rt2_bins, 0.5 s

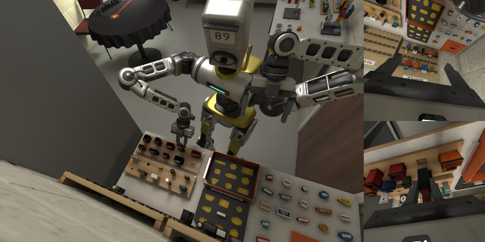R 336 -65 99, 48 16 -87, -32 95 0, 28. L 198 227 467, 49 21 -85, -40 92 0, 110. Base. Camera 565 285 969, -33 -43 -84, -64 76 -13

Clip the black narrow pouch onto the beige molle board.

0 205 138 158 128 128 128 204 128 128 128 128 128 128 0 128 128 128
